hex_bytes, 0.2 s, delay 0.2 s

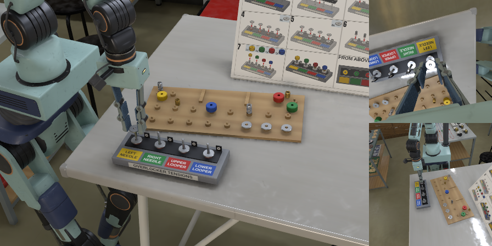R -181 785 974, 0 100 1, -94 0 34, 26. Base. Camera 870, -5 63 77, 100 8 0

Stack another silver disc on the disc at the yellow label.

808807880800800800DA8800800800
